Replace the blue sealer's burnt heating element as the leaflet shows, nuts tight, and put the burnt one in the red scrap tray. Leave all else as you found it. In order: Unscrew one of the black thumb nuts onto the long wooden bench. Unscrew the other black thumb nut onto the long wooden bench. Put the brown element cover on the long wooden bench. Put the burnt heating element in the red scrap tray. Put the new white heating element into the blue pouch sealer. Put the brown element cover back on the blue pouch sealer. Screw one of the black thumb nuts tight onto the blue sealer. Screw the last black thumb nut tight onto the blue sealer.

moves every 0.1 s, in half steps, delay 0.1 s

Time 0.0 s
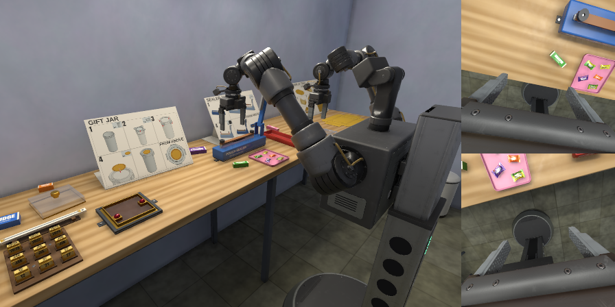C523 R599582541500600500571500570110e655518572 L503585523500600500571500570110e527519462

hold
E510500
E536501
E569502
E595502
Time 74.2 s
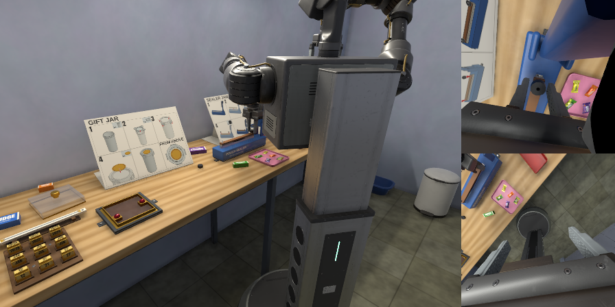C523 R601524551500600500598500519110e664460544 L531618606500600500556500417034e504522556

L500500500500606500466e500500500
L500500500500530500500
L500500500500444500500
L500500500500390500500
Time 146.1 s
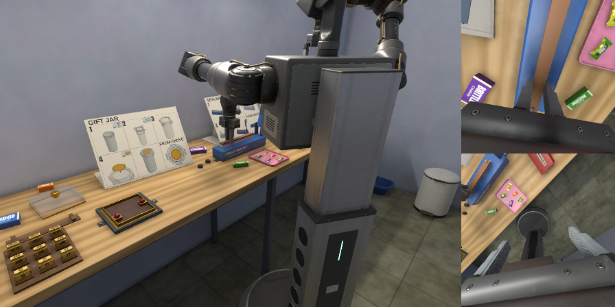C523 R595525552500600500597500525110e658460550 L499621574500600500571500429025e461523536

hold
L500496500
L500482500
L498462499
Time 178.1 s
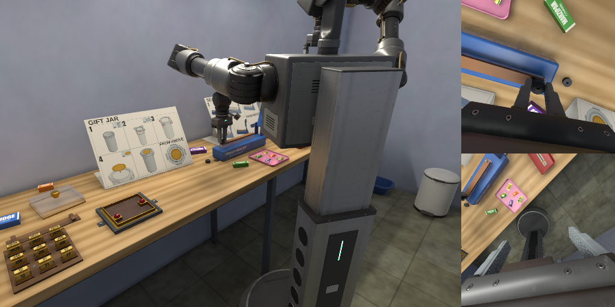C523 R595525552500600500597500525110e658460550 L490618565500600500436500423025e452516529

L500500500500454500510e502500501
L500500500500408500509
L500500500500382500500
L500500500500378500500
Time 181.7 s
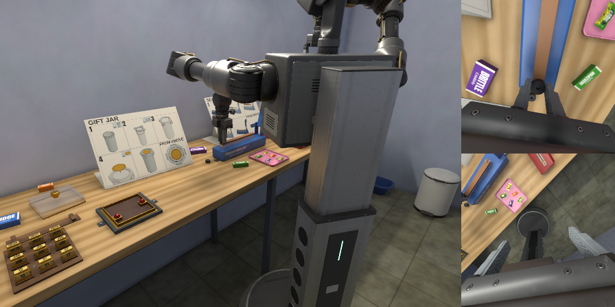C523 R595525552500600500597500525110e659459551 L490618565500600500546500411025e450521529

L500498500498624499500e509478504
L500498500497624500500
L500498500499622502500
L500498500500608500510
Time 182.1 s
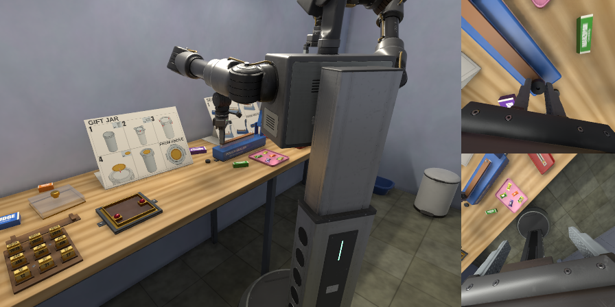C523 R595525552500600500597500525110e659460551 L490618565500600500465500406025e452518529

L500498500500530500509e502494501
L500498500500444500500
L500500500500390500500
L498502499500378500500e495514497
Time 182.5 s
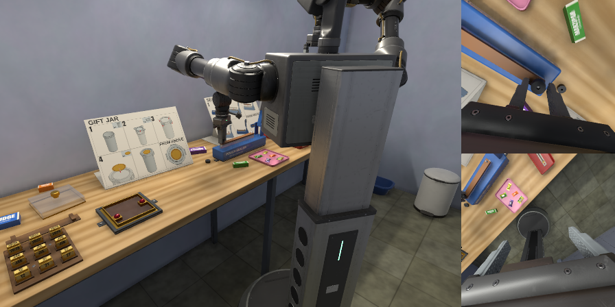C523 R595525552500600500597500525110e659459551 L490618565500600500480500402034e451519529

L498500499500378500500
L500500500500376500500
L500498500500376500500
L500500500500378500500
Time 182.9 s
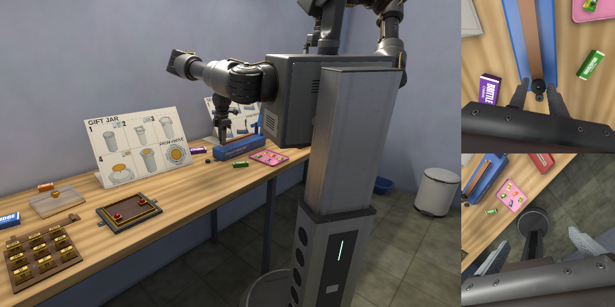C523 R595525552500600500597500525110e659460550 L490618565500600500560500420034e450522528

L501500498500378500500e498516499
L500500500500394500466
L500500500500470500500
L500500500500556500500
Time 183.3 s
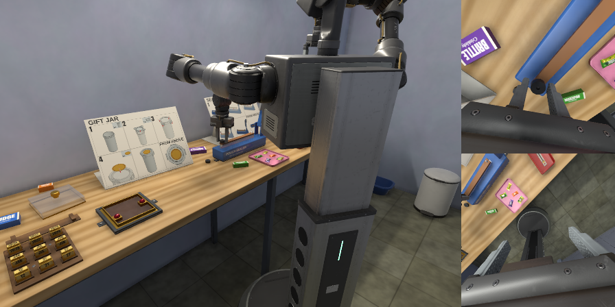C523 R595525552500600500597500525110e658460550 L490618565500600500595500469026e449525528

L498500499500610500500e505478503
L498500499500622500500
L498500499499624502500
L498500499499618502500
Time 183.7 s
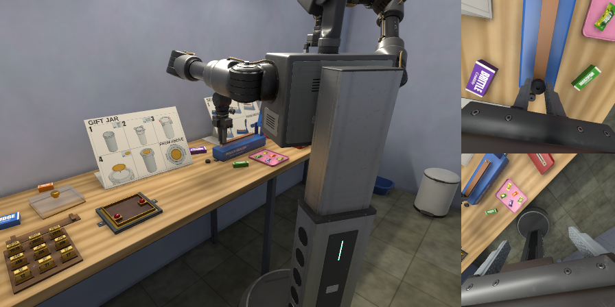C523 R596525552500600500597500525110e659459551 L490618565500600500547500412025e450521529

L498500499499594502500
L500500500500488500500
hold
hold
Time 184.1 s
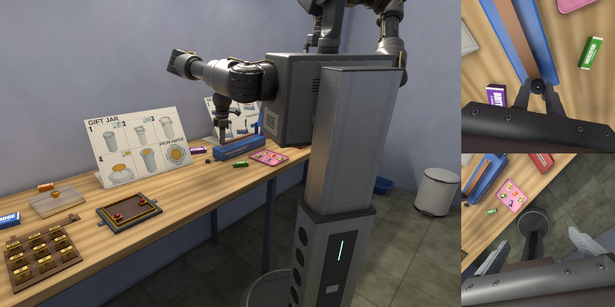C523 R595525552500600500597500525110e659459551 L490618565500600500533500405025e450521529

hold
L500500500
L500500500500502500500
L500500500500514500500
L500500500500532500500e502488501
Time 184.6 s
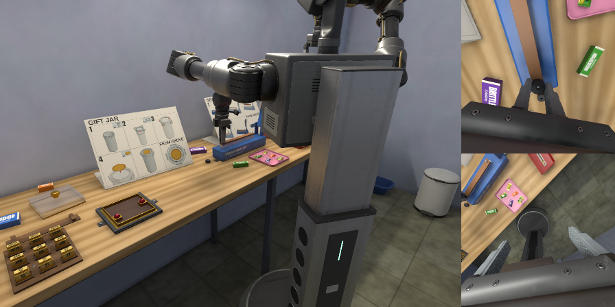C523 R595525552500600500597500525110e659459551 L490618565500600500533500405024e450522529

L500500500500544500500
L500500500500546500500
L500500500500494500500
hold
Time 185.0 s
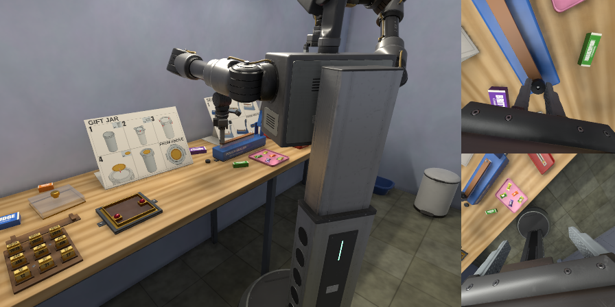C523 R595525552500600500597500525110e659459551 L490618565500600500515500401024e451520529

hold
hold
hold
L500500500500496500514
hold
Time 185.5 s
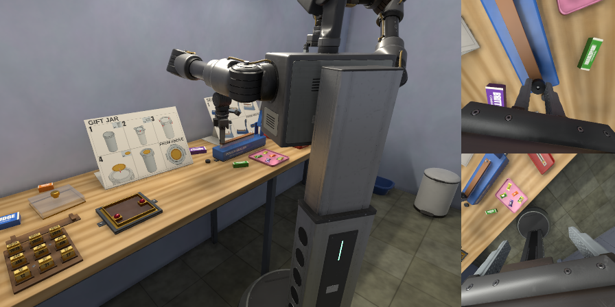C523 R595525552500600500597500525110e659459551 L490618565500600500521500402024e450521529

hold
hold
L500496500
L500482500
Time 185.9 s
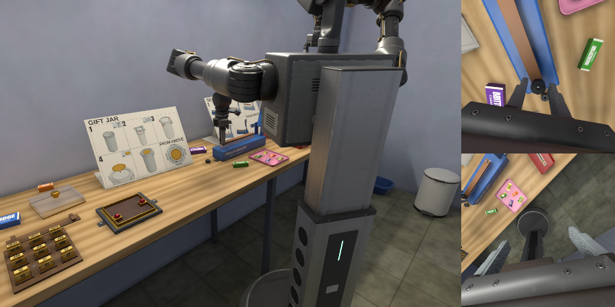C523 R595525552500600500597500525110e659459551 L490618565500600500522500403038e450521529

L498466499
L495450494500498500500
L486444488500492500500
L478456479500480500500
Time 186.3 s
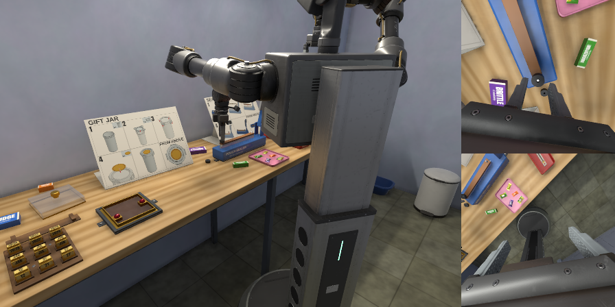C523 R595525552500600500597500525110e659459551 L489609564500600500524500403038e448515526

L467476474500468500503
L461492468500462500500e466494464
L456498465500460500500e466498461
L458502466500460500500e466500459
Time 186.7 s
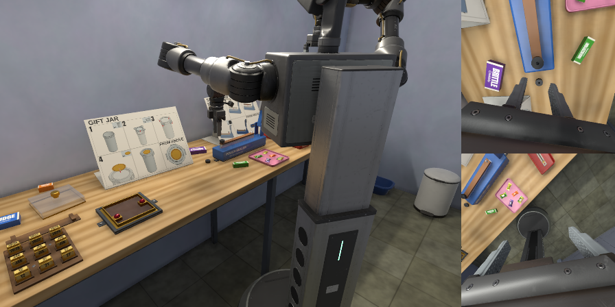C523 R595525552500600500597500525110e659459551 L482606559500600501547501411041e442514519

L461508465498460499503
L465516470498462499500
L468530473500466500500
L475560480500478500500
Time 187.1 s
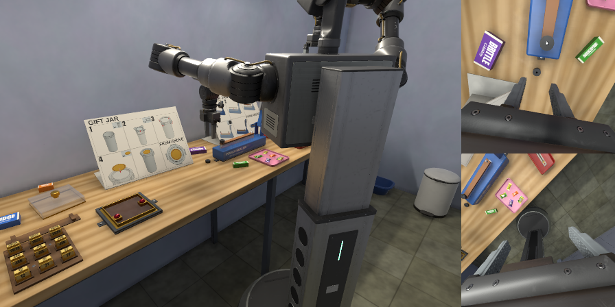C523 R595525552500600500597500525110e659459551 L475609553500600500568500427044e436516512

L483584486
L490586493
L497574498
L500554500e506530509
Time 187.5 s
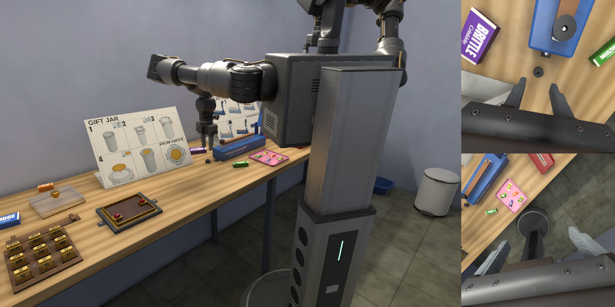C523 R595525552500600500597500525110e659460551 L472625551500600500571499429044e435527512

L501540498e506518509
L501522498e504508505
Le500506503
hold
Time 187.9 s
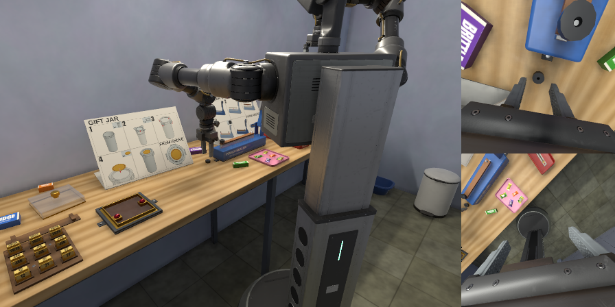C523 R595525552500600500597500525110e659459551 L472630551500600500571500429044e436529513

L500498500
hold
hold
L500514500499500502495
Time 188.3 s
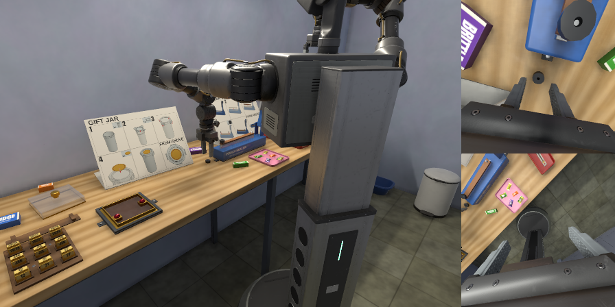C523 R595525552500600500597500525110e659459551 L472630551500600500571500429044e436529513

L501530498499500502494
L501538498
L500536500
L500532500
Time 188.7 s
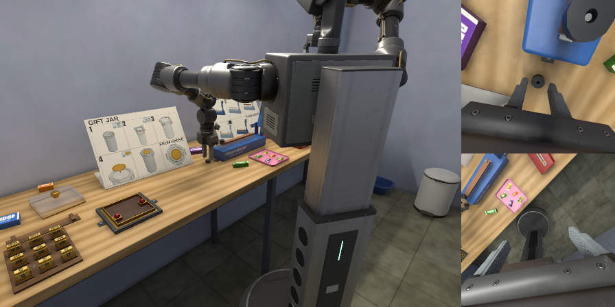C523 R595525552500600500597500525110e659459551 L472637551500600499571500429038e437534515

L501526498
L500516500
L500506500
hold
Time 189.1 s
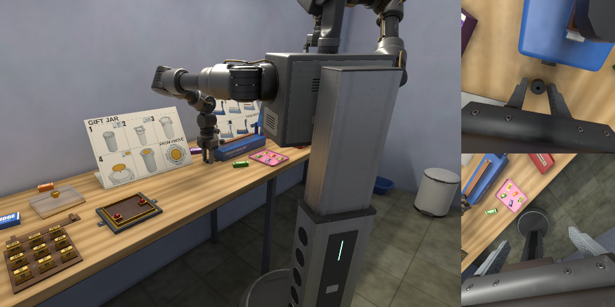C523 R595525552500600500597500525110e659459551 L472640551500600500571500429038e437536515

L501498498500500500462
hold
hold
L500500500
hold
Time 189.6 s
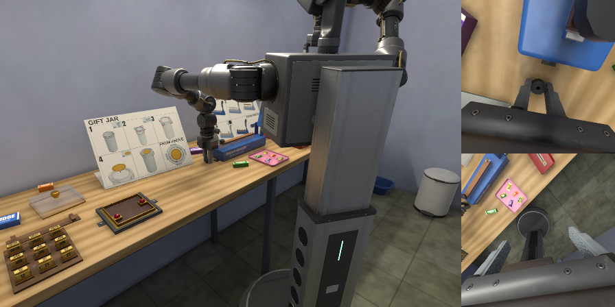C523 R595525552500600500597500525110e659459551 L472640550500600500571500429025e437536515

hold
L500482500
L500462500
L500438500
L500422500e490446490
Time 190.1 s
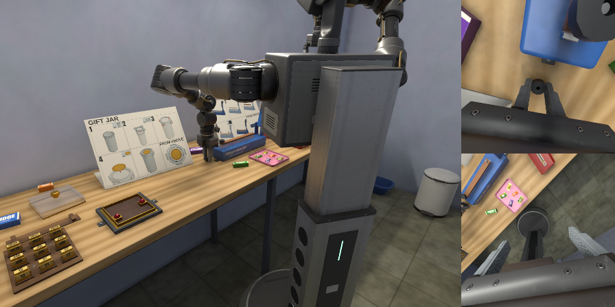C523 R595525552500600500597500525110e659459551 L472635551500600500571500429025e436532514

L502402501e491430489
L505392503
L519396518500496500500
L536410535500490500500
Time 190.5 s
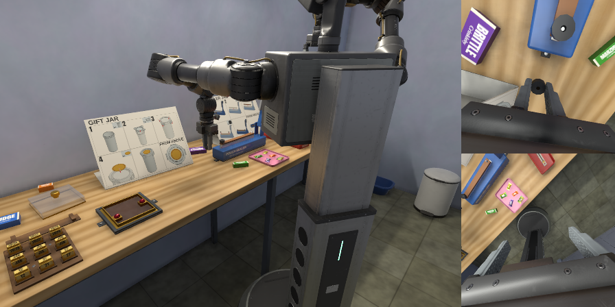C523 R595525552500600500597500525110e659459552 L473616551500600500571500429025e435519512

L562440558500482500500e556454559
L578472574497476500500e577460578
L586494583500474500500e587482585
L587498585500474500500e584498579
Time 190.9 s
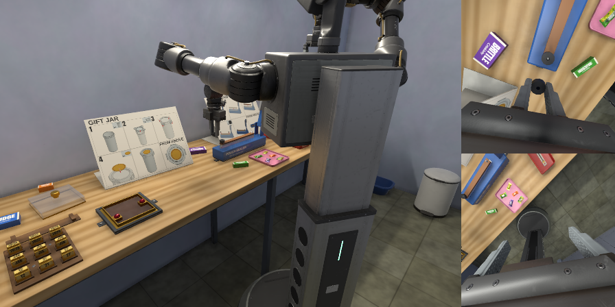C523 R595525552500600500597500525110e659459551 L485606562500600499579500439025e448512525

L586500583501474498500e588506574
L585500581500474500500
L586500583503474500500
L586500583503474500500
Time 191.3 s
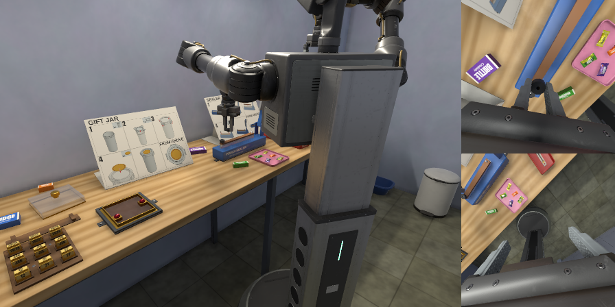C523 R595525552500600500597500525110e659459551 L502606579500600499589500454025e467514539

L587500581502474501500
L586500583502476501500
L586500580502476501500
L578504574501478498500
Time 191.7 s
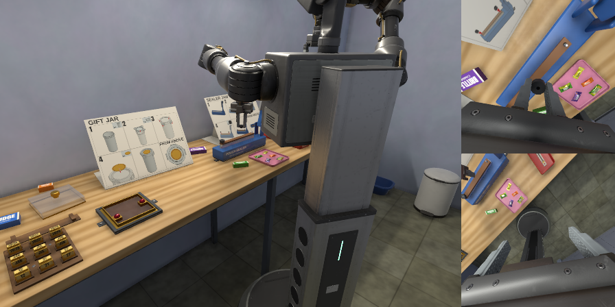C523 R595525552500600500597500525110e659459551 L519606595500600499596500470025e490518549

L561516560503482500500
L540532540502488501500
L518540520502494501500
L504536508
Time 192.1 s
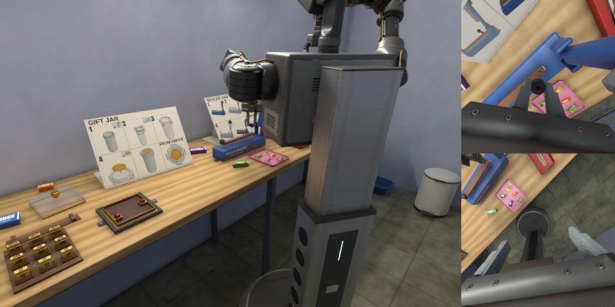C523 R596525552500600500597500525110e659459551 L531610605500600500598500481025e507524552

L496522502
L498510499
hold
hold
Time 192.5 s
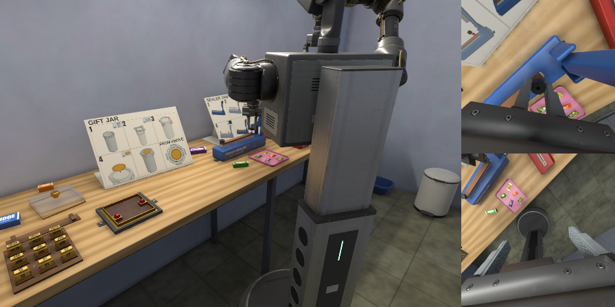C523 R595525552500600500597500525110e659459551 L531614606500600500598500482025e507526552

hold
L500502500
L499506502
L500510500
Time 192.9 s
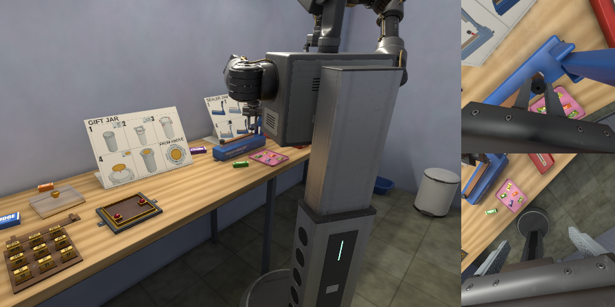C523 R595525552500600500597500525110e659459551 L531614606500600500598500482025e508527552

L500512500
L500512500
L500512500
L500508500
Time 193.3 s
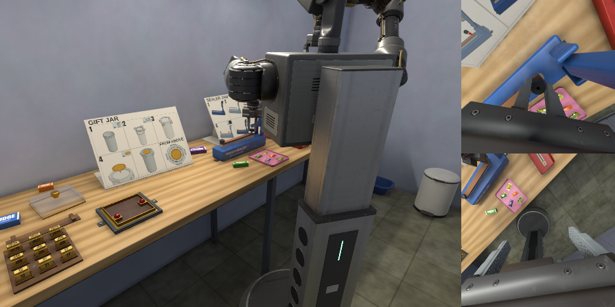C523 R595525552500600500597500525110e659459551 L531617606500600500598500482025e508528552

hold
hold
L502502501500546500500e503486500
L502502501498592499500
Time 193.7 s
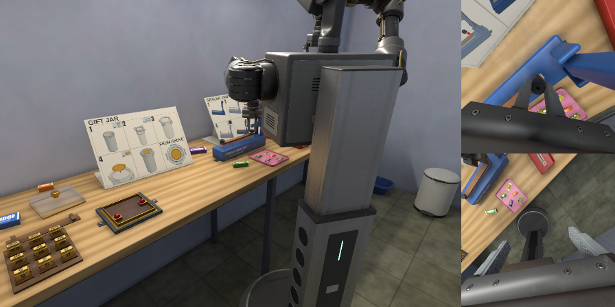C523 R595525552500600500597500525110e659459551 L531617606500600500598500480025e508528552

L502502501500620500500
L500502500500622500500
L500502500500624500500e502492497
L500502500500620500500
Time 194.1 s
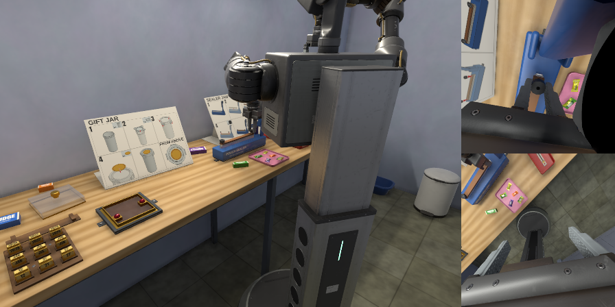C523 R595525552500600500597500525110e659459551 L531617606500600500555500417024e509524552

L502502501500598500500e503502500
L502502501500562500510e499510502
L502502501500492500500
L502502501500426500500
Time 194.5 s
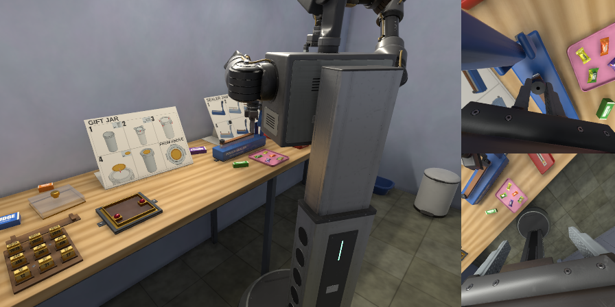C523 R595525552500600500597500525110e659460551 L531617606500600500502500400024e508525552

L502502501500386500500
L500500500500374500500
L498500499500376500500e500518500
L497500498500376500500e499506502
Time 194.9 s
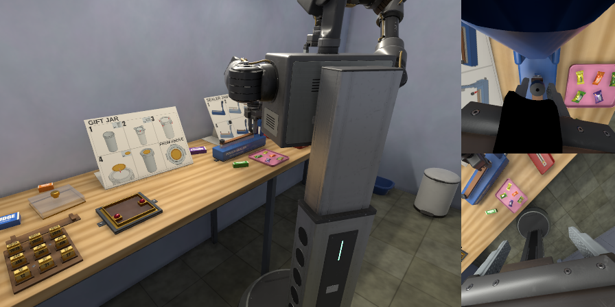C523 R595525552500600500597500525110e659459551 L531617606500600500569500427034e508530552

L498498499500376500500e500502503
L500500500500392500465e502498501
L502500501500470500500
L500500500500556500500
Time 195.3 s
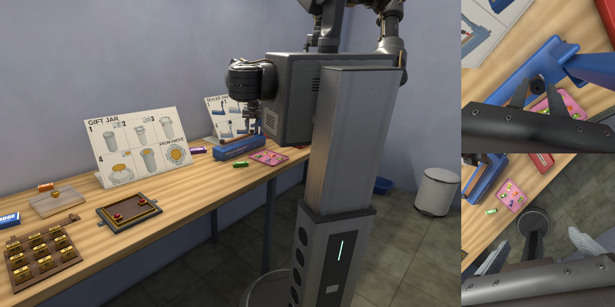C523 R595525552500600500597500525110e659459551 L531618606500600500600500494027e509530552

L503498500500610500500
L500498500498624499500
L500498500498624499500
L500498500500624500500
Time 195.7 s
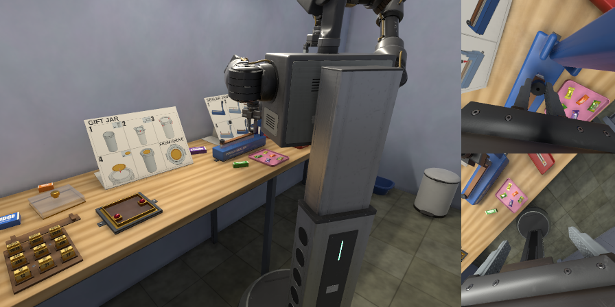C523 R595525552500600500597500525110e659459551 L531618606500600500573500431025e509526552

L500498500500624500500e499488502
L500498500500608500510
L500498500500528500509e496512502
L499498502500444500500
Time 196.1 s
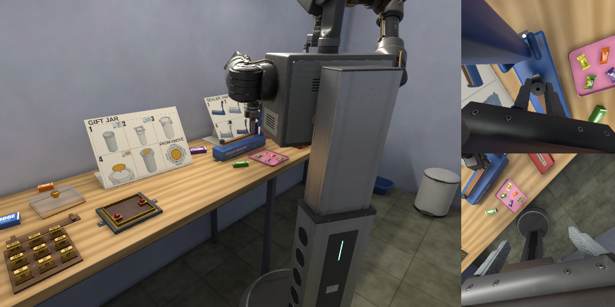C523 R595525552500600500597500525110e659459551 L531618606500600500506500400029e509524552

L500500500500392500500
L500500500500378500500
L500502497500378500500
L498500499500378500500e502512501
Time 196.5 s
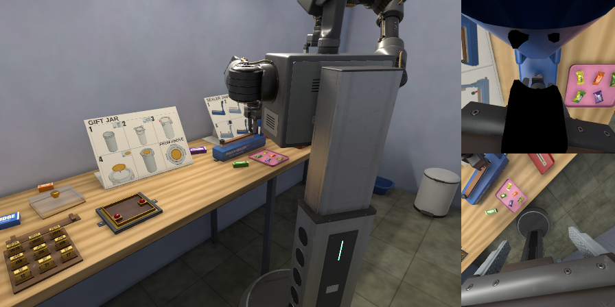C523 R595525552500600500597500525110e659459551 L531617606500600500569500428034e508530552

L498500499500378500500e502500501
L500500500500392500466e503492500
L501500498498470499500
L500498500500556500500
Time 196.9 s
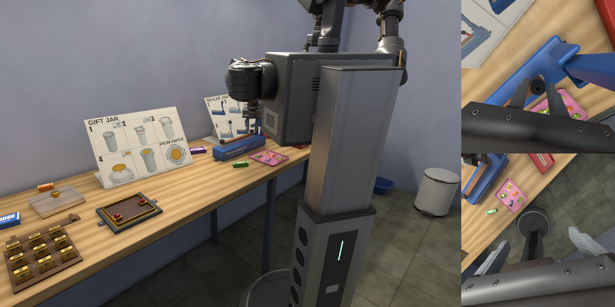C523 R595525552500600500597500525110e659459551 L531618606500600500600500494033e509530552

L502498501500610500500
L502498501500622500500e503468502
L500498500500624500500
L500498500500624500500e501482498
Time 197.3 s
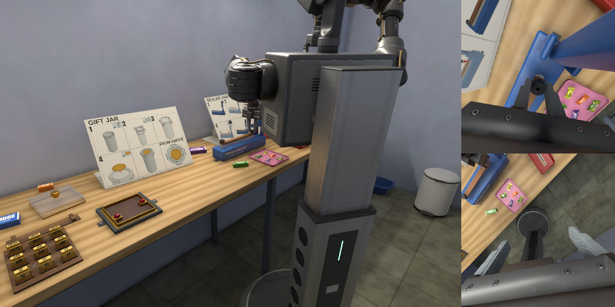C523 R595525552500600500597500525110e659459551 L531618606500600500573500431026e509525552

L500498500500622500500e498498499
L500498500500608500510e497504500
L500498500500530500508
L500498500500444500500
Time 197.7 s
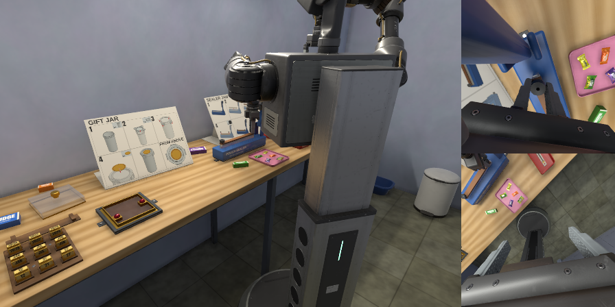C523 R595525552500600500597500525110e659460551 L531618606500600500506500400035e509525552

L500500500500390500500
L500500500500378500500
L498502499500376500500e500520503
L498500499500378500500e500506503
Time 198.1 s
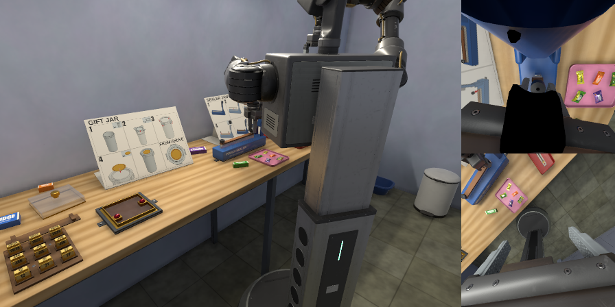C523 R595525552500600500597500525110e659459551 L531617606500600500569500427034e508530552

L498500499500376500500
L501500498500392500466e502502501
L500500500500470500500
L500498500500558500500
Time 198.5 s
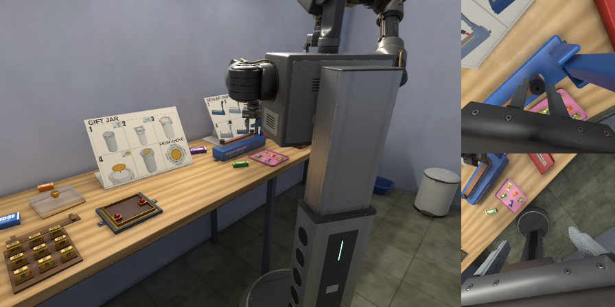C523 R595525552500600500597500525110e659459551 L531618606500600500600500494026e509530552

L502498501500610500500
L502498501500622500500e504468498
L502498501500624500500
L502498501498624499500e503480502
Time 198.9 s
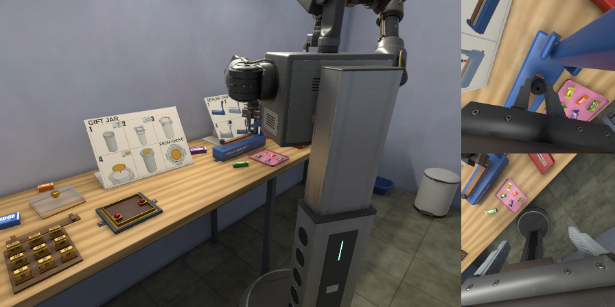C523 R595525552500600500597500525110e659459551 L531618606500600500573500432025e509525552

L502498501498624499500e500496503
L502498501500608500510
L502498501500530500509
L502498501500444500500
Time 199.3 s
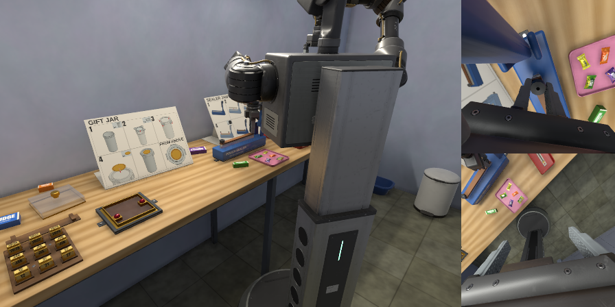C523 R595525552500600500597500525110e659459551 L531618606500600500506500400025e509524552

L502498501500390500500
L498502499500378500500
L498500499500376500500
L498500499500376500500e500518500
